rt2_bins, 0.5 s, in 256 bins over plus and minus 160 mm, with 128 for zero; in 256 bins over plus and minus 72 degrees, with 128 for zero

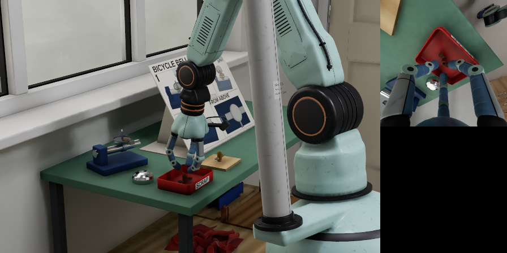R 373 49 54, 15 2 -99, -52 85 -7, 23, tips 0 -20 147, 17 9 147, -17 10 147. Camera -856 997 612, 76 -59 -28, -62 -79 -1

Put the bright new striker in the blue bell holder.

0 144 68 162 124 120 129 210 128 128 128 128 128 128 128 128 128
